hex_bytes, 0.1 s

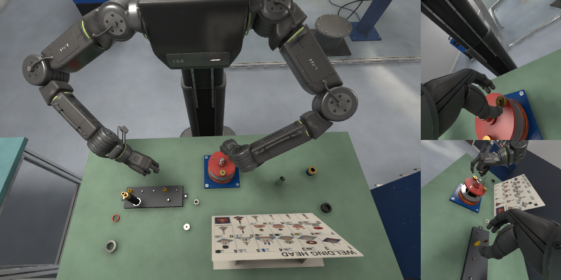R -249 748 276, 0 100 1, 94 0 -34, 38, tips 13 15 104, 20 65 105, 5 66 105, -8 34 55, -18 33 50. L 69 787 346, 1 100 0, 39 0 -92, 37, tips 13 -15 104, 20 -64 106, 5 -64 105, -9 -34 55, -18 -33 50. Base. Camera 936, -2 89 46, 100 2 0

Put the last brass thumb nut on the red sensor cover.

7828FE87B8038068FC86F8007ED80180080080080080080080080080080080080083C83D7D58008016768AC800800800800800800800800800800800800800800800800800800
